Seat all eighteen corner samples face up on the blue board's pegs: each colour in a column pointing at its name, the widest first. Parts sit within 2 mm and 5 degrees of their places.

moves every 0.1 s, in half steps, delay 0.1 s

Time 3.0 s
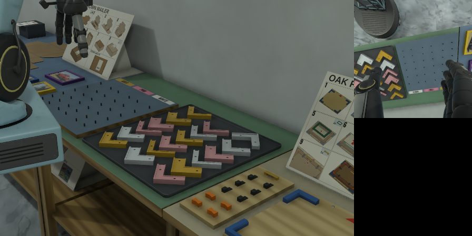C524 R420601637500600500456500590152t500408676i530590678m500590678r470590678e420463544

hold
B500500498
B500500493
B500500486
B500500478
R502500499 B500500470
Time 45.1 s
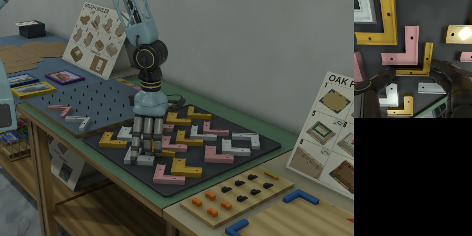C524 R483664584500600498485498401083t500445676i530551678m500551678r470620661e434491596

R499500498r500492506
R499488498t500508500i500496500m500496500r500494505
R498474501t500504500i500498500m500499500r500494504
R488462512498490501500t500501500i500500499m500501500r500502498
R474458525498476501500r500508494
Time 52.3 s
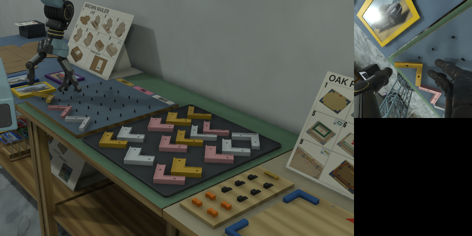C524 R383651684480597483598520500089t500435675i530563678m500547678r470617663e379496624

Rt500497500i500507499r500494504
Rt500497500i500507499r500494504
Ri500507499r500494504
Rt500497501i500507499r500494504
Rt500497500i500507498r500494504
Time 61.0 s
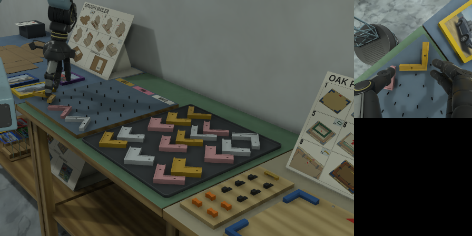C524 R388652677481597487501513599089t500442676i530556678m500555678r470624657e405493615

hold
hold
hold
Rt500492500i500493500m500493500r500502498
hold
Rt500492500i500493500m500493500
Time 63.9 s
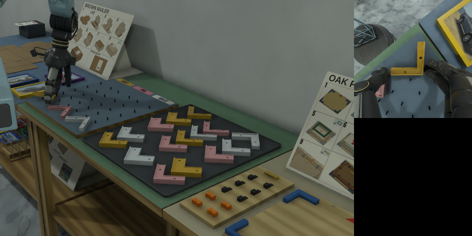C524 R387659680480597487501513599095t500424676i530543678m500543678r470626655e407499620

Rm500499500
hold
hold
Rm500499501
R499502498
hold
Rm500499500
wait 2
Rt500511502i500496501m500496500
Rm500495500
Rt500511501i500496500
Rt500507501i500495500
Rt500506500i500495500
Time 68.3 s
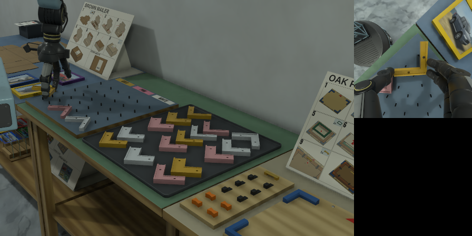C524 R386652678491600499511502599081t500441677i530542679m500545680r470626655e395487614

R494498492510508489500
R498500496507504495500
hold
hold
R498498501499500498500
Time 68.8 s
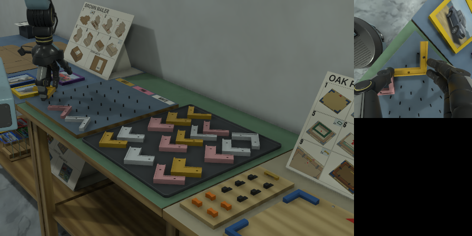C524 R386652676500600509518491598081t500441677i530542679m500545680r470626655e385483612

hold
hold
hold
R499508494
R498514490
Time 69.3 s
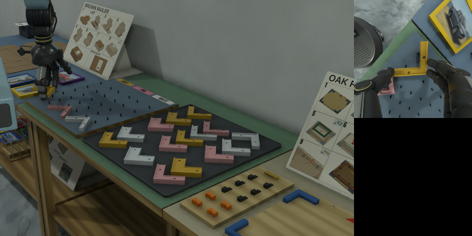C524 R386652676500600508518492598081t500441677i530542679m500545680r470626655e383483613

R497520488498500501500
R499518492
R498516494
R498512496
R499512498
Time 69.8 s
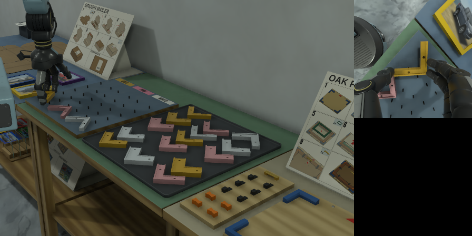C524 R385656674500600508518493598081t500441677i530542679m500545680r470626655e384485615

R502514499
R500512500
R500510500
R500506500
R502506499
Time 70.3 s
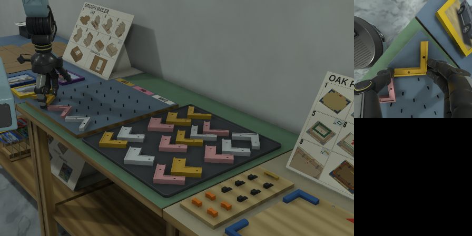C524 R385660674500600508518493598081t500441677i530542679m500545680r470626655e384488617

hold
hold
Rt500490499i500501499m500501499
Rm500502499
Rt500490499m500502499
Rt500490498m500499499
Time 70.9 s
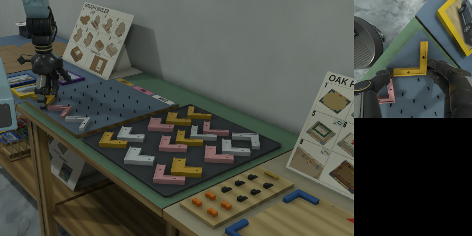C524 R385660674500600507518493598086t500436676i530543679m500545679r470626655e384488617

R499500498t500490498m500497499
hold
Rt500498501m500498500
Rm500497500
Rm500495500
Rt500499501m500495500
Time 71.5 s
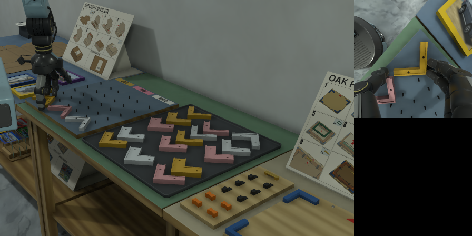C524 R385660674500600508518492598094t500426676i530543678m500543678r470626655e384488617

Rm500495500
hold
Rt500499501m500495499
Rt500499500m500498500
R499498498t500500499m500501500
R499490498t500500499i500501500
R499478498t500499500m500501500
R509466496500506500500i500502500m500502500
R522462490500514500500t500504500i500505500m500505500r500499501
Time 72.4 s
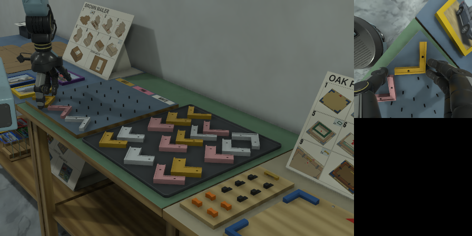C524 R385657674500600508518492598096t500424676i530544678m500544678r470626655e384487616

R547468477500530500500t500508500i500508500m500508500
R574478464500550500500t500509500i500510500m500510500
R603488451501570502500t500508500r500499501
R625494441501584502500t500506500
R640498435500592500500t500505500
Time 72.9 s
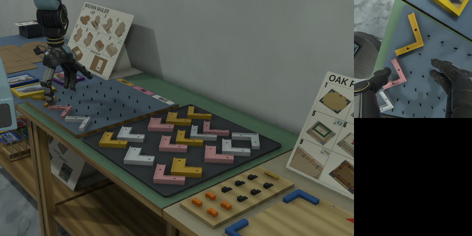C524 R402651666503600508556492582098t500433676i530554678m500554679r470625656e386480609

R644500431500598500500t500504500
R649500431500600500500t500504500
R653500430501600502500t500504500
R651502430501600502500t500504500
R651502430500600500500
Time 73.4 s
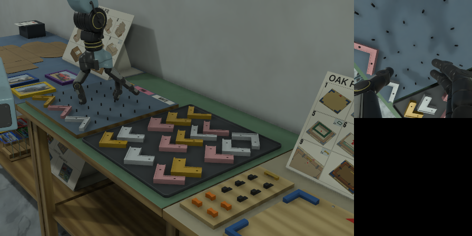C524 R439651648506600504599494510093t500439676i530555678m500555678r470625657e398480605

R652504432500600500500t500503500
R651506430501600502500
R651510430501600502500
R651512430499598503500
R649512431499598503500
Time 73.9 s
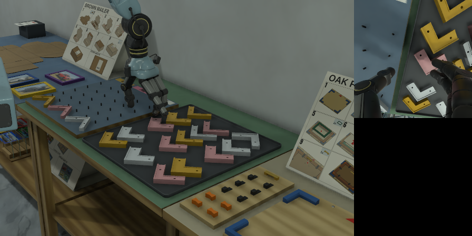C524 R478653631505600499570496429090t500442676i530555678m500555678r470625657e413487607

R647512432501596502500
R636510437501588502500
R618510445501578502500e558564514
R591508458501560502500
R562506471500540500500
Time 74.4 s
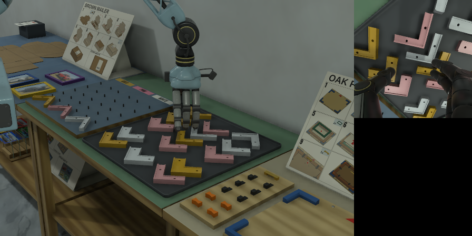C524 R511656615500600497500497400090t500442676i530555678m500555678r470625657e429502610

R536502482500522500500
R514502492499510498500
hold
hold
hold
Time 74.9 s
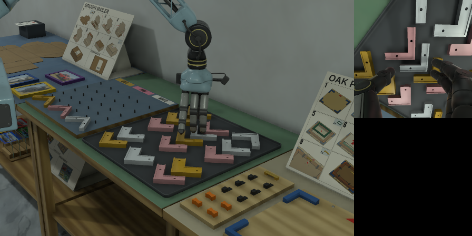C524 R518656612500600497485497401090t500442676i530555678m500555678r470625657e434508611

hold
R502512499500494500500
R504524500500492500500
R506532499500494500500
R502528499500496500500
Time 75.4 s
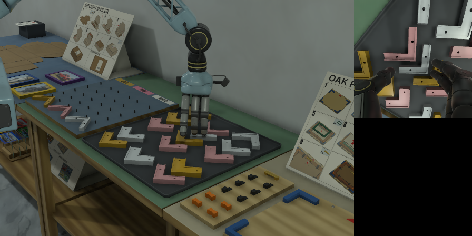C524 R518659612500600497489497401090t500442676i530555678m500555678r470625657e435509611

R499520498
R499512498
R500508500
hold
R500502500
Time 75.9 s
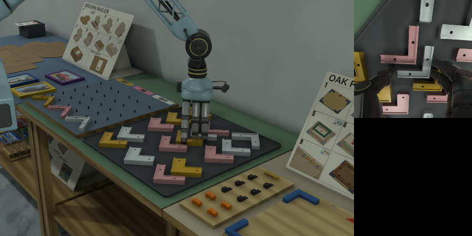C524 R518664612500600497490497401090t500442676i530555678m500555678r470625657e437512612

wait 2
R500504500t500503500i500497500m500497500
R500508500t500505500i500496500m500496500
hold
Rr500499501
Rt500508500i500496499m500496499r500496504
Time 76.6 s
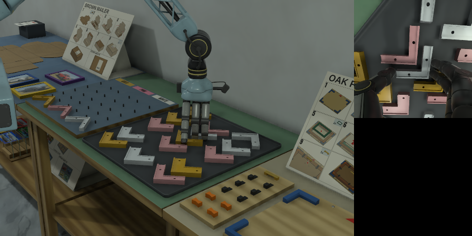C524 R518664612500600498490498401085t500443676i530552678m500552678r470625657e438512611

Rt500512499i500493499m500493499r500493506
R499504498t500512499i500493499m500493499r500491508
R499500498i500494500r500490507
R499488498t500509500i500495500m500495500r500493505
R497474499498498501500t500506500i500497500m500496500r500494504
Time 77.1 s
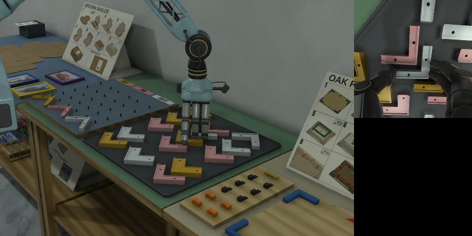C524 R518664612500600498490498401081t500446675i530549678m500550678r470614666e438512611

R490462502500490500500t500505500i500497500m500497500r500494503
R477458503500476500500t500504500i500498500m500498500r500498501
R456462510498454501500t500503500
R437466516498432501500i500499500m500498500r500505497
R417474521500412500500r500506496
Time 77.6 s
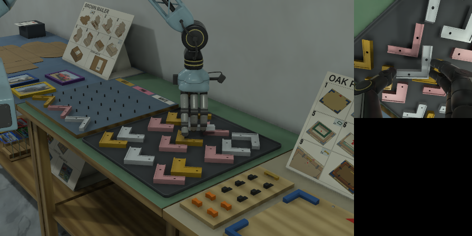C524 R514656613500600497507497400082t500446675i530550678m500551678r470607670e433503609

R405480522500400500500t500503500i500498500r500507495
R395488524500392500500
R391494525498386501500i500497500m500497500
R393498525499386503500r500501500
R393500525501386502500r500499501
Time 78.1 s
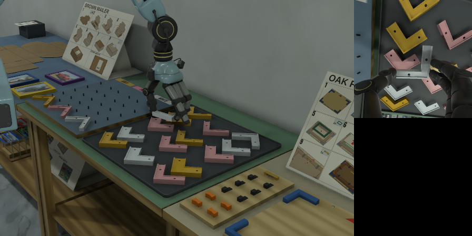C524 R490652619503600498581496442082t500446676i530550678m500551678r470615665e425487600

R393500525501386502500
R391502525501386502500r500501499
R394504526501386502500r500500499
R395504524501386502500
R397504523501388502500
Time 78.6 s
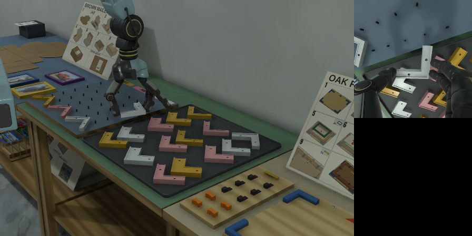C524 R463652625503600501592497539082t500446676i530550678m500551678r470615665e422479592

R399504524501394502500
R411504521500406500500
R425504517500420500500
R445502513501442502500
R466502508499464503500
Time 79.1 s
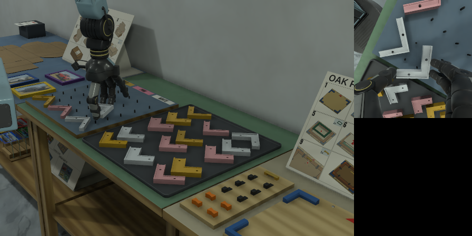C524 R439653631502600503527497596082t500446676i530550678m500551678r470614665e418476591

R484500503499484503500
hold
hold
R502500499500500500500
hold
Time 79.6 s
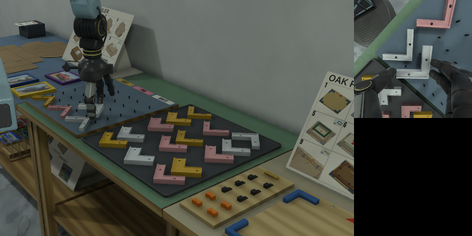C524 R434653632500600503511497599082t500446676i530550678m500551678r470614665e418476591

hold
hold
R497506493
R493514488500502500500
R489518485499504498500
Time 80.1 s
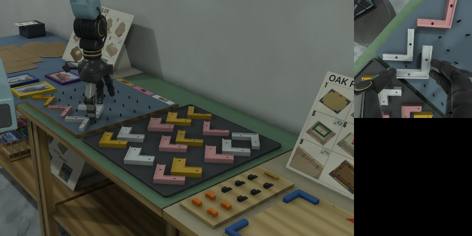C524 R434654631500600503511497599082t500446676i530550678m500551678r470614665e418477591

R491518489
R495514493
R499512498
R500512500
R500514500
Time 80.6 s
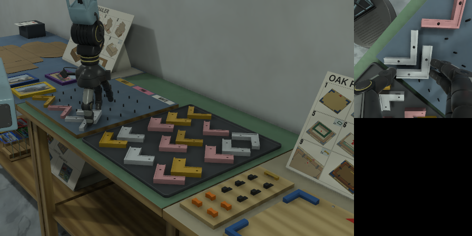C524 R433658630501600502512497599082t500446676i530550678m500551678r470614665e418479595

R502514499
R502510499
R500506500
R500504500
hold
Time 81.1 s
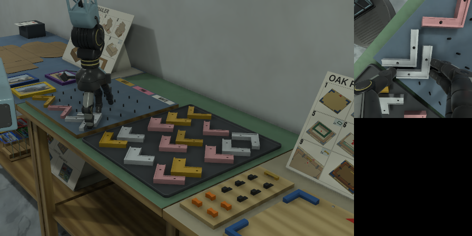C524 R433661630501600502512497599082t500446676i530550678m500551678r470614665e418481597

hold
R500502500i500498500m500498500r500500501
R500504500t500501500i500499500m500499500r500500501
Rt500499500i500501500m500501500r500499500
R500502500500500500500r500499500
R499500498t500499500i500501500m500501500
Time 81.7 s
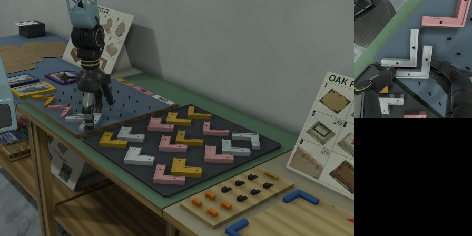C524 R433661630501600502512498599083t500445675i530551678m500551678r470614665e418481597

R499496498t500498500i500502500m500502500
R499484498t500496500i500503500m500503500
R502472499500502500500t500497500i500503500r500501499
R513464499500512500500t500499500r500506496
R527464497500524500500r500508494
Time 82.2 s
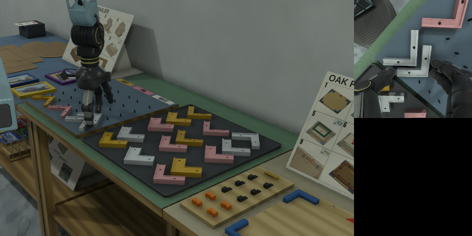C524 R433658630501600502513498599088t500443675i530554678m500554678r470614665e417479595

R550468496500546500500r500507494
R571476493500568500500r500505496
R595486492500588500500
R609496490500602500500r500502499
R617500489500610500500
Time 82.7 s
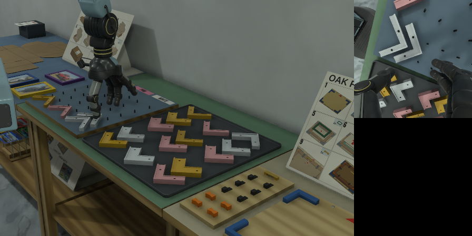C524 R447651628502600501556498583089t500443675i530554678m500554678r470624657e419476590

R620500490500614500500
R622500489500616500500
R623504488499616498500
R623506488499614498500
R622508489499614498500e516556552
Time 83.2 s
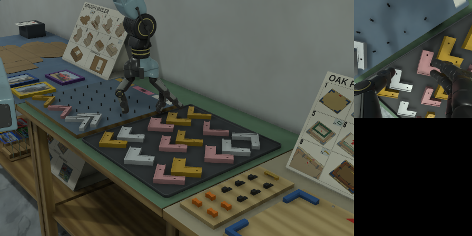C524 R477651625501600499600499496089t500443675i530554678m500555678r470624657e425483595

R623510488499614498500e519564555
R622512489498614496500e525572552
R620514490498612496500
R614512487499608498500
R603510490499596498500
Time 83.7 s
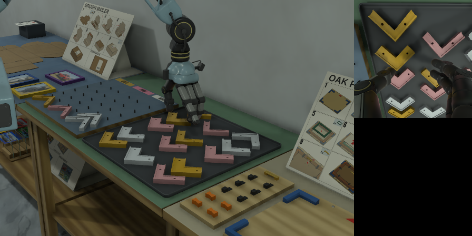C524 R508654622500600497550497413089t500443675i530554678m500555678r470624657e431500608

R587510490499582498500
R562508493500558496500
R539506494501538497500
R519502498501518497500
hold
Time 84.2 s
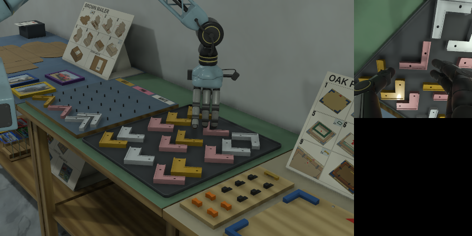C524 R527656620499600497488497401089t500443675i530554678m500555678r470624657e438514613

hold
hold
hold
R500514496
R499526494
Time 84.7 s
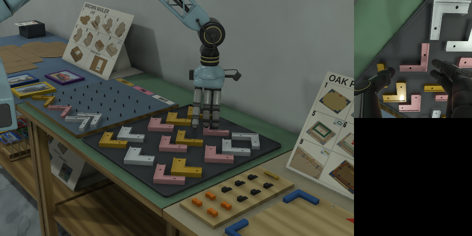C524 R528656620500600497485497401089t500443675i530554678m500555678r470624657e439515613

R499532494
R501526497
R500520500
R500514500
R500508500
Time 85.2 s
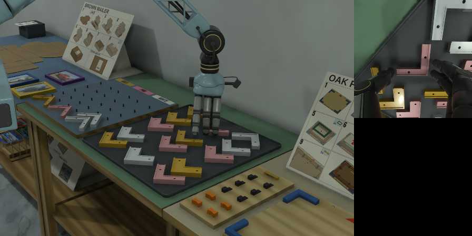C524 R528663619500600497485497401089t500443675i530554678m500555678r470624657e441518613

R499504498
hold
R500502500
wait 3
R499504498t500504500i500497500m500496500
R499508498t500503500i500498500m500498500
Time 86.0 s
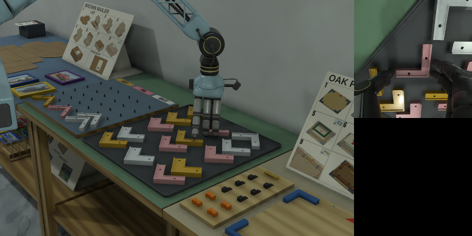C524 R528664619500600497485497401089t500443675i530554678m500555678r470624657e441519613

Rt500507500i500495500m500496500r500497502
Rt500511500i500493500m500493500r500493506
Rt500512500i500492500m500492500r500493506
R499506498t500512500i500493500m500492500r500492506
R499504498t500510500i500495500m500494500r500492506
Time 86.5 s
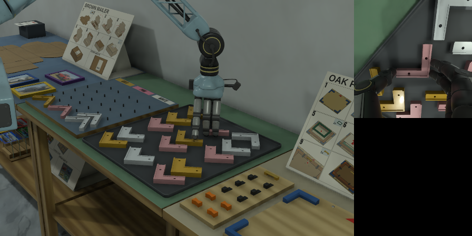C524 R528664620500600498485498401081t500446675i530550678m500550678r470619662e442519613

R499500498t500507500i500497500m500496500r500492506
R499490498t500505500i500498500m500497500r500492505
R497476499498498501500t500502500i500500499m500499500r500498501
R486462504498490501500t500501500r500505496
R469456509500476500500r500508494e468460501
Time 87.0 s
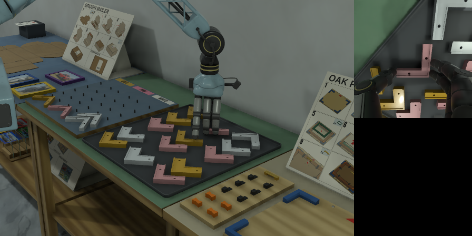C524 R528662619500600497486497401081t500447676i530550678m500551678r470607670e441518613

R441460519500454500500t500503500i500498500m500497499r500507495e454446498
R414464528500432500500t500505500i500497501m500496500r500502498e446432491
R387474536498412501500r500498502e441422484
R370480543500398500500r500496503e438420479
R359488546500390500500t500504500m500497500e441426475
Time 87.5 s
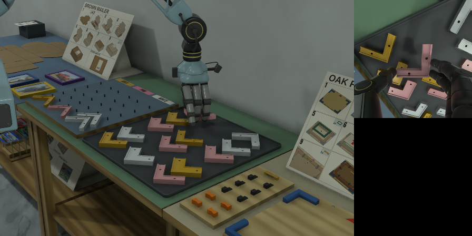C524 R512653625501600498531497405081t500447676i530550678m500551678r470615665e430503611

R355492548500388500500t500503500r500499500e447434473
R352496547498386501500
R353500548500386500500i500498500
R352502547500386500500r500502499
R354502546500386500500
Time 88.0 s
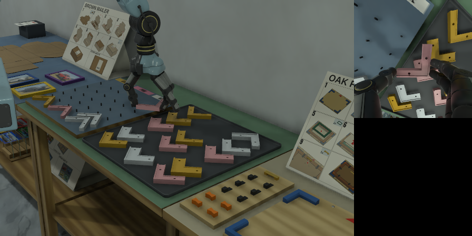C524 R475651637504600500597496475082t500446676i530550678m500551678r470612666e416487605

R352504547498384501500
R355504548498386501500
R359504546501388502500
R364504544501394502500
R380504539501406502500
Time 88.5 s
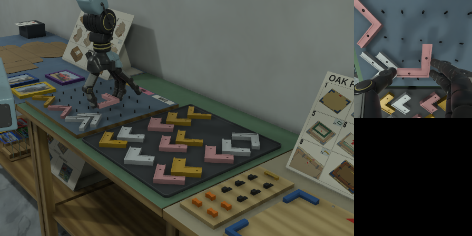C524 R438652649503600503572496569082t500446676i530550678m500551678r470614666e407481603

R395504535500420500500
R427502523500442500500r500499501
R454502514501462502500
R479502507499484503500
Rr500500499
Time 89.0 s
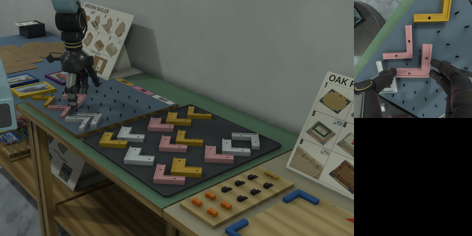C524 R415653657502600504516496599082t500446676i530550678m500551678r470613666e401480605

R498498501500500500500
Rr500500499
hold
R502500499
hold
